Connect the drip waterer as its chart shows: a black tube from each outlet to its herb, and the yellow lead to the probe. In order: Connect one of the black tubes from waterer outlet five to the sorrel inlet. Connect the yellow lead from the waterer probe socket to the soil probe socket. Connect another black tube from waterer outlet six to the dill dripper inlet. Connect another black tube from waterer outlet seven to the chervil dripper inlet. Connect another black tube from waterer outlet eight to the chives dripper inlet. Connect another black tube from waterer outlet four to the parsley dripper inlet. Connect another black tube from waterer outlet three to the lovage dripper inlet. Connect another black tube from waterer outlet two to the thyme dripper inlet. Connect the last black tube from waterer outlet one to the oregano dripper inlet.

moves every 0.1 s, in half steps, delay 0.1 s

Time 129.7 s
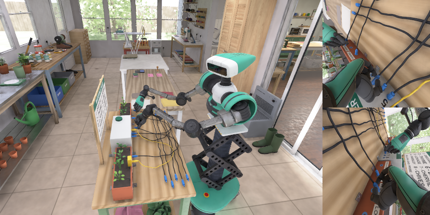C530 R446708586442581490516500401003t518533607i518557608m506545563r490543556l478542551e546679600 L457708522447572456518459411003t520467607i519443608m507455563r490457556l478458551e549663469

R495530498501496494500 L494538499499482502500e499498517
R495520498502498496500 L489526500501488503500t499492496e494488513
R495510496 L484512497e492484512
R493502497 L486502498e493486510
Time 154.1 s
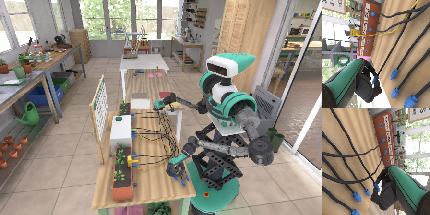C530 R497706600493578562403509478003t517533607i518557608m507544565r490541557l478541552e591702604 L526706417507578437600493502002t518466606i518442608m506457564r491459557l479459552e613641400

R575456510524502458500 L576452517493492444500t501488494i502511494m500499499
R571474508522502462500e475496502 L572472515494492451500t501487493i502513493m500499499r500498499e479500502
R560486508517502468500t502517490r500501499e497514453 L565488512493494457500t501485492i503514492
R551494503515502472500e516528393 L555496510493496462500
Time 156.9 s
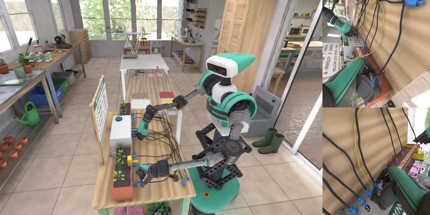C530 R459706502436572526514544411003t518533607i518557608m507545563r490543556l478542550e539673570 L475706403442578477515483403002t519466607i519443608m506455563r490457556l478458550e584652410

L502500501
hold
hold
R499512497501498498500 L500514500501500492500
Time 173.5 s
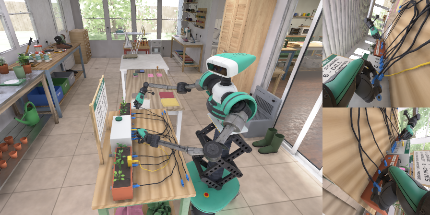C530 R443706605439579505515518403003t518534606i519558608m507545563r490543555l478542551e548664624 L462706492436573523514540410002t518466606i519442608m506454562r490457556l478458551e571671429

hold
hold
hold
hold
R498512499500500496500 L499514502500502500500
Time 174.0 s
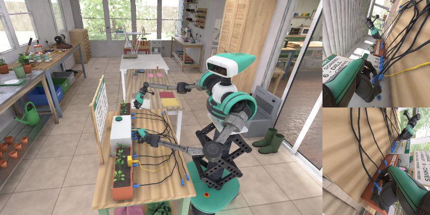C530 R443706605438579505515518403003t518534606i519558607m507545563r490543555l478542551e548664624 L462706492436573523514540409002t517466606i519442608m506454562r490457556l478458551e571671429

R495528498501500492500 L497530501
R493534497502500490500 L495536502501502498500
R493530497502502490500 L494532499501502498500
R492520499 L494520499500502500500
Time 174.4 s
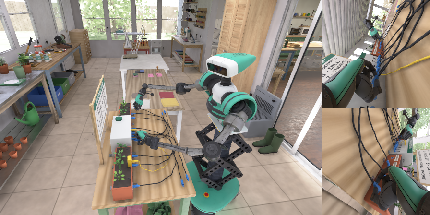C530 R442712604443582505516517403003t518534606i519558607m507545563r490543555l478542551e544664619 L461712493436573524513540409002t517466606i519442608m506454562r490457556l478458551e570674433

R490508498 L494510499
R491502500 L494502499
R492500499 L494500499
R492500499 L494500499
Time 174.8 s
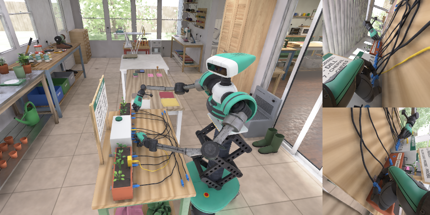C530 R441714604445583506515517403003t518534606i519558607m507545563r490543555l478542551e542662617 L460714493436573524512540409002t517466606i519442608m506454562r490457556l478458551e569675435

R494498499 L494498499
R494498499 L494498499
R496500500499500502500 L495498498502500501500
R494496499493498506500 L495498498508498506500
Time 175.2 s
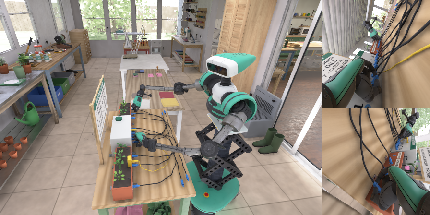C530 R439714604445583506515517403003t518534606i519558608m507545563r490543555l478542551e540662615 L458714493436573524512540409002t517466606i519442608m506454562r490457556l478458551e568675436

R494494499487498509500t501507497i501492496 L495496498516494514500
R494492499483498514500t500509496i501490495 L497496497518492519500
R494492499485498518500t500510495i501489494 L496494494513492519500t501492496i501508495m500501501
R492494499501498518500t500512494i502487493 L494494495494492513500t501493497
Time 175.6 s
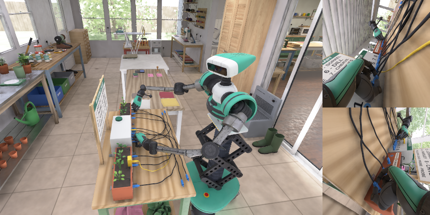C530 R438713603439579498516510402003t519534606i519558608m507545563r490543555l478542551e542664616 L457713492429564529511550414003t518466606i519442608m506454562r490457556l478458551e572681439

R493496497514500513500t501513493i503486491 L493496497475494506500t501491496i501509495e495478473
R495496498514500508500t500514493i503485491 L493496497477496503500t501490495i501510494
L495498496t500488494i501512494
R496498500 L497500497t500486493i501513493
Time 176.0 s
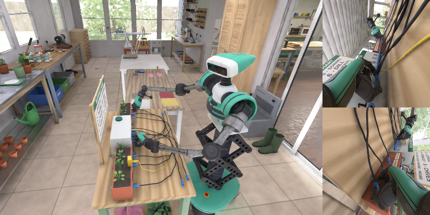C530 R437713603433574502516517403003t519534606i519558608m507545563r490543555l478542551e545666618 L457712492425563519512541410002t519466606i519442608m506455563r490457556l478458551e572678435

Lt500485491i502514491
Li502515490
hold
Rt501520488i503480486r500500501 Lt502479487i502521485
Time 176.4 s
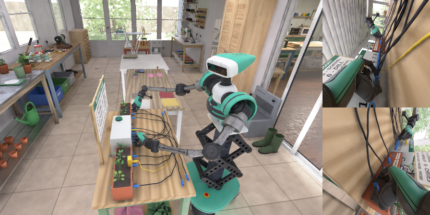C530 R437713603433574502516517403003t519534606i520558608m507545563r490543555l478542551e545666618 L457712491425564519512541410002t518466606i520442609m506455563r490457556l478458551e572678435

R494496499t502522486i504478484 L493498497t503477486i503522484
R489496500t501523485i504477483 L489496495t503477485i504522483
R487496500 L485496493
R487496500t501523485r500500499 L488498492
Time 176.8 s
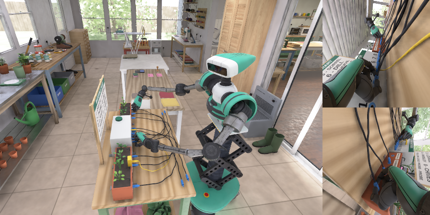C530 R437713603433574502516517403003t519534606i519558608m507545563r490543556l478542551e544665617 L456712492425564519512541410002t518466606i519442609m506455563r490457556l478458551e571678436

R485494500 L486498492
R482496501 L486500492
R482496501 L484500491
R480494500 L483500490
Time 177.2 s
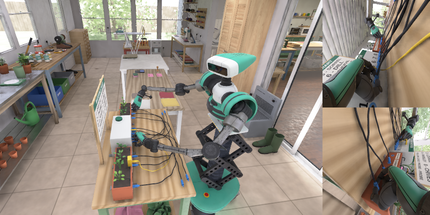C530 R437713603433574502516517403003t519534606i519559608m507545563r490543556l478542551e543665616 L456712491425563520511541410002t520466606i519442608m506455563r490457556l478458551e571678436

R482494501 L483500490
hold
R484496501 L483502490
R482496501
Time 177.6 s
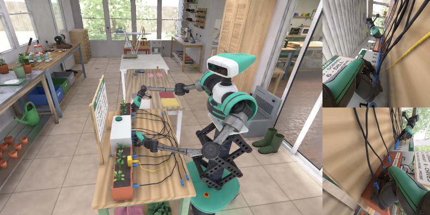C530 R436713603433574502517517403003t519534606i519559608m507545563r490543556l478541551e542664616 L455712491425564520511541410002t520466606i519442608m506455563r490457556l478458551e570678437

L481502489498498499500
R482496501
L482502492
hold
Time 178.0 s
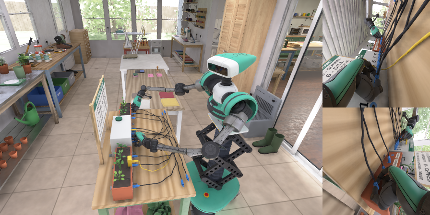C530 R436713603433574501517517403003t519534606i519559608m507545563r490543556l478541551e542664615 L455712491425564519511541409002t521466606i519442608m506455563r490457556l478458551e570678437

hold
R487496500 L486502492
R492494503497502501500 L493504492504498502500
R489494506486502498500 L492504490523498504500
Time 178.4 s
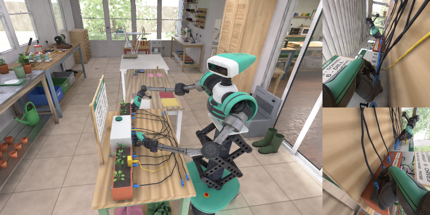C530 R436713603432574501517517403003t519534606i519559608m507545563r490543556l478541551e542665616 L455712491425563520511542410002t521466606i519442608m506455563r490457556l478458551e571678437

R486494507473502497500 L491506487540500505500
R485492504479502497500 L489504486533500504500
R485492504496502500500 L487504490510498502500
R486492502526502505500 L485500493474498495500
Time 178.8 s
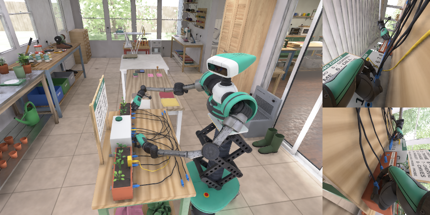C530 R436713603435575492517505402002t519535606i519559608m507545563r490543556l478542551e539662613 L455712491424556532509558419002t520466606i519442608m506455563r490457556l478458551e572684443

R487494500550502510500 L487498494447498491500e475438445
R487494499544502509500 L486498492455496493500
R486496502 L488500488
R484498506486502498500 L488502488514498502500
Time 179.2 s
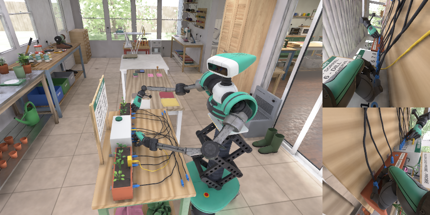C530 R436712603431571511516530406002t520536607i519559609m507545563r490543555l478541550e544665618 L455712491426565515512535407002t521466607i519442608m506455563r490457556l478458551e569675435

R482496511459502493500 L487504485541500506500
R482496511453502492500 L488506483548500506500
R482496505470504498500 L489506486531498505500
R484496501499504502500 L487504490502496501500
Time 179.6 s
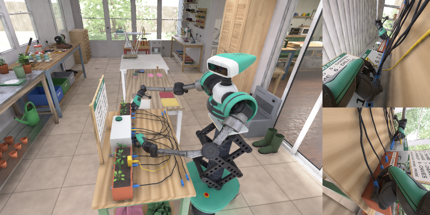C530 R436713603434575491517504402002t519536605i519561609m507545563r490543556l478541551e539661612 L455712491424556532509558419002t521466606i519442608m506455563r490457556l478458551e572683443

R485496500531504505500 L485502493469498495500
R485498495549502507500e522510530 L486500496450498490500e476442447
R485498493541502507500 L487500494458498492500e477444454
Le488470479
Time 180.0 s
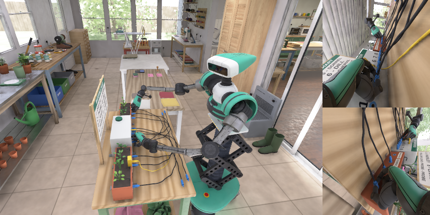C530 R435712604431572510516528405002t520536606i519560609m507545563r490543555l478541550e543664618 L454712491426565516511536407002t521466607i519442608m506455563r490457556l478458551e569675436

R485500500496502500500 L490502493500498500500
R484498501477502496500 L489502491513498501500
R484498501478502495500 L489502491513498501500
R484496501488502497500
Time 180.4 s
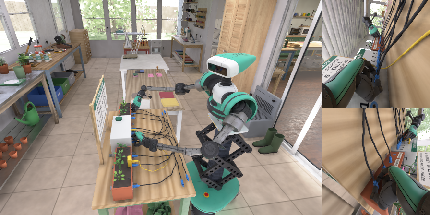C530 R436712603432573503516519403002t520536606i519560609m507545563r490543556l478541551e542664617 L454712491425564519512540409002t521466607i519442608m506455563r490457556l478458551e569677437

hold
hold
R491496500t501515491i503482489 L495500496t500484490i503516490
R500496500t500504498i500495498 L500500500t500496498i501504498
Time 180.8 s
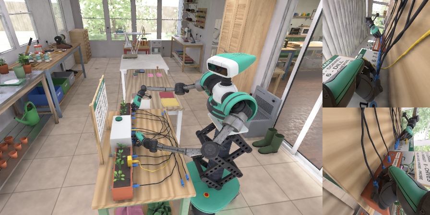C530 R436712603432573502516518403002t519536606i519560609m507545563r490543556l478541551e542664617 L454712491425564519512540409002t521466607i519442608m506455563r490457556l478458551e570677437

Rt500499500i500501500 L502500501t500501500i500499500
R500496500t500498500i500502500 Lt500502500i500498500
R503494499t500498500i500503500 L503496499t500503500i500498500
R507490499t500497500i500503500 L507492499t500503500i500498500
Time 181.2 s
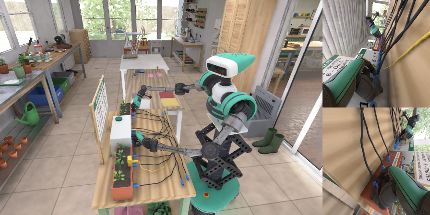C530 R436712603432573502516518403005t519534606i518562609m507545563r490543556l478541551e543664618 L455712491425564518512541409005t521468607i519440608m506455563r490457556l478458551e570677436

R516484499t500494501i500505499m500499503r500499502l500499501 L520480500t499506500i499493500m500501503r500501502l500501501
R524476500t499494501i499504499m500499507r500498506l501498505 L533466504t498504500i499494500m500500506r500503503l501503503
R542466499498502499500t498496500i499502499m500498507r500499504l500499504 L554446507t498502500m500500506r500502506l500501504e530466439
R557460500498508499500m500500506r500497504l500499503 L572430511t498500500m500500506r500501504l500501503e535446424
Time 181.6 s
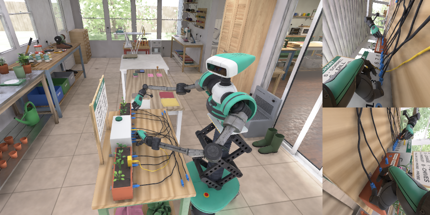C530 R441707603432574503515517403012t518528606i518567608m507544569r490541560l478540555e549666624 L461705492425564518513540409013t519473606i518434608m506456568r490460559l478460553e575674428

R565470497498524499500m500500504r500498504l501499504 L585422506m500501505l501501505
R565486492496538498500m499500503l501499504 L586430500499498497500m500501504r500500502
R552494491495536498500 L567456484498490495500r500500502l501500504e539440443
R536498492496526498500m500500501r500500502 L545482474499482493500r500500502l500500502e539474467
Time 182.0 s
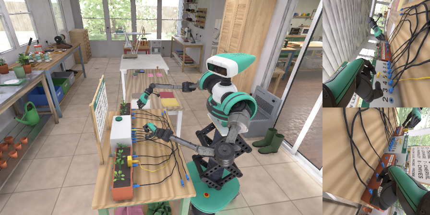C530 R453703603434574516494516401012t518528606i517566608m506543573r490539564l479539559e564666637 L477692491425565515516540410012t518473606i518434608m506457574r490460563l479461558e583660413

R527500495496522498500l500500501 L533496471499478493500r500500502e544514485
R526500496498522499500r500501501 L530496468499476493500r500500502
R532500497498522499500r500501501 L535498461497474492500r500500502
R546498497496532500500 L550500439497460488500
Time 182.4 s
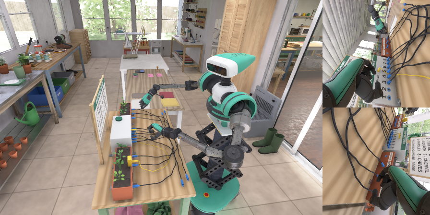C530 R459702602438574525478514403012t518528606i517566608m506543574r490540566l479539559e570663642 L485691484427569503532537413012t518473606i518434608m506457574r490460565l479461559e593663410

R562500493496544500500 L567502416494446484500e586524491
R570502490496550498500 L576502401495440482500e587510487
R570502490495552498500 L577504399493438481500e574488483
R568508491494554499500e534518502 L576508401493438481500
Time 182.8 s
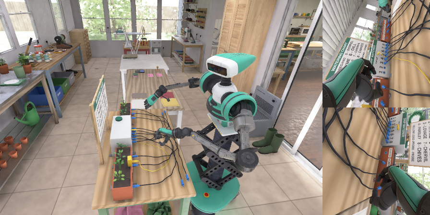C530 R473703601449576541448511415012t517528606i517566608m506543574r490540566l479539560e579659647 L500692464441577474567529432012t518473606i518434608m506457574r490460566l479461560e610665407

R565508492496554500500 L574504400493438481500
R567512493496554498500 L574508400493438481500
R567512493496554498500 L575510398491438481500
R567514493495554498500 L572524399492438479500
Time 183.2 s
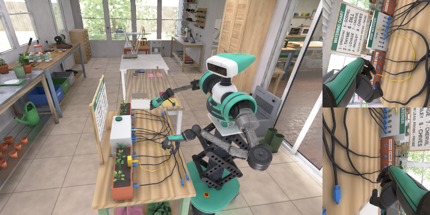C530 R487705599466577554421508439012t517528606i517566608m506543574r490540566l479539560e584667645 L516694443467581451593517466012t518473606i518434608m506457574r490460566l479461560e619653402

R564514494495552498500 L569540402494440480500
R560514494496548498500 L564560408495446482500
R553514495498544499500 L557570418494454484500
R541512497499534497500 L544562437495464487500
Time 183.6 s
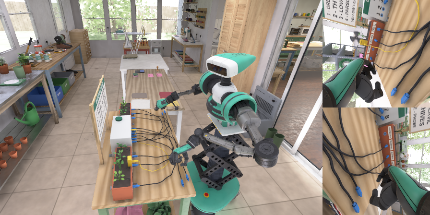C530 R500708598485579559405505469012t517528606i517566608m506543574r490540566l479539560e587676640 L530704424497581441600505502012t518473606i518434608m506457574r490460566l479461560e621647401

R528508497499522497500 L531546457498476490500
R513506500 L516526479499486493500
R504506500501504498500 L507512494
hold
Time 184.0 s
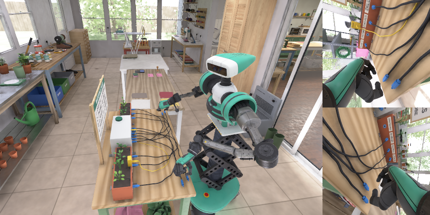C530 R504709598492580560402506479012t517528606i517566608m506543574r490540566l479539560e588679637 L534710418508580440599500514012t518473606i518434608m506457574r490460566l479461560e622650402

hold
hold
R501508503 L499506497500508500500
R501516507500498500500 L498510495499518502500
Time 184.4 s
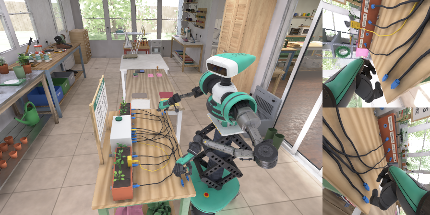C530 R504710598492580560402506479012t517528606i517566608m506543574r490540566l479539560e588679637 L534711418507580440599500512012t518473606i518434608m506457574r490460566l479461560e622649402

R500524511500496500500 L494518493499532502500
R500528511 L494522493499542502500
R500530509 L496526494500538500500e473400497
R500528504 L497526497502530501500
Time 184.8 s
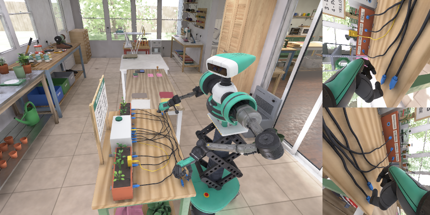C530 R504715600491580560403506477012t517528606i517566608m506543574r490540566l479539560e590678638 L533715417492579440599501487012t518473606i518434608m506457574r490460566l479461560e617628399

R501524503 L499528497502516501500
R500518500 L500530496
R500514500 L501526498
R500512500 L500516500
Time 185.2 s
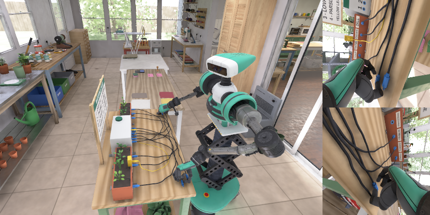C530 R504719601491580560403506477012t517528606i517566608m506543574r490540566l479539560e591678638 L533721416487580441598501481012t518473606i518434608m506457574r490460566l479461560e619632399

hold
L500506500
hold
Rt500500501 Lt501500501
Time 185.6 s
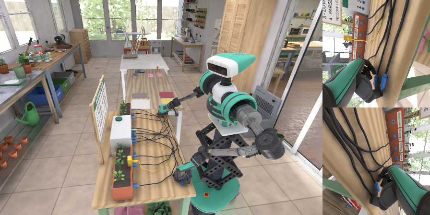C530 R504720601491580560403506477012t517528606i517566608m506543574r490540566l479539560e592679638 L532721416487580441598502480012t517472606i518434608m506457574r490460566l479461560e619633399

Ri500499500 Li499500500
hold
R498502499 Lt501500501
hold
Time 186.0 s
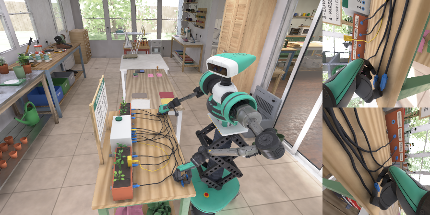C530 R504720601491580560403506477012t518528607i517566608m506543574r490540566l479539560e592679638 L532722416487580441598501480012t516472606i517434608m506457574r490460566l479461560e619633399

Lt502500501
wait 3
Ri500501501 Lt503500501
Rt500500499
Rt500503499i500498500 L500506500500498500500t502497501i500502500
R498502499498498504500t500505499i500495500 L500504500500488500500t501495500i500505500
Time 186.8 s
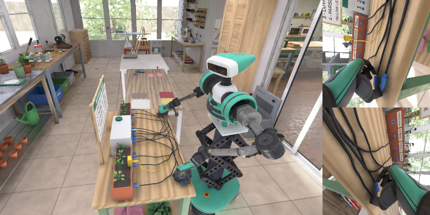C530 R504720601491580560403506477012t517528606i517566608m506543574r490540566l479539560e592679638 L532722416487580441598501480011t516472606i517434608m506457574r490460566l479461560e619633399

R498502499498498505500t500504500 L501504498499476502500e515558507
R500502500499500508500t500503500i500495500 L503504499499470502500i500505500
R500502500499500508500i500495500 L502504501499474502500i501504501
Rt500502500i500495500 L502504501500484500500t501499500i501504500
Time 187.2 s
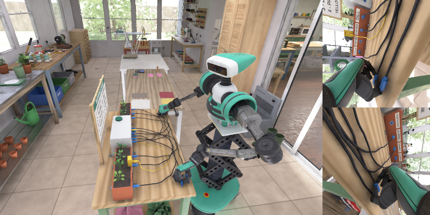C530 R504720600487580559403501476005t517532606i518560608m506543574r490540566l479539560e594678639 L533721416495579439600503496004t517467606i518439607m506457574r490460566l479461560e621645401

Rt501503500i501495500 L502504501500492500500t501498500i501505500
Rt501504498i501495498m500500499r500500499l500501499 Lt501500500i500503500
Rt502511495i502489494m500500497r500500497l501501498 Lt501496498i500504498m500500499r500500499l500500499
Rt502516491i503485490l501500497 Lt502490495i502509495m500500497r500500497l501500497
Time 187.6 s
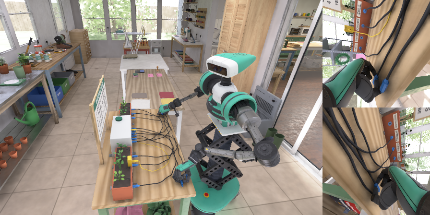C530 R504720600486580558403500476003t517533606i518558608m507543573r490540565l478539559e594678639 L532721416498579439600504501003t517467606i518441608m506457574r490460566l479461559e622647401

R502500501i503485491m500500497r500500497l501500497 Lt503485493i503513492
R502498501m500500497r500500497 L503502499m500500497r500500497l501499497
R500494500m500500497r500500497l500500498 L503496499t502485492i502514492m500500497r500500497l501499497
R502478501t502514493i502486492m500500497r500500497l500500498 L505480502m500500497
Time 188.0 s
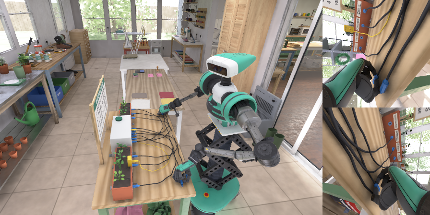C530 R504720600486580558403500476002t517534606i519558608m507544569r490540562l479539556e594678639 L533721416498579439600503501002t517466606i519441607m506457570r490460562l479461556e622646401

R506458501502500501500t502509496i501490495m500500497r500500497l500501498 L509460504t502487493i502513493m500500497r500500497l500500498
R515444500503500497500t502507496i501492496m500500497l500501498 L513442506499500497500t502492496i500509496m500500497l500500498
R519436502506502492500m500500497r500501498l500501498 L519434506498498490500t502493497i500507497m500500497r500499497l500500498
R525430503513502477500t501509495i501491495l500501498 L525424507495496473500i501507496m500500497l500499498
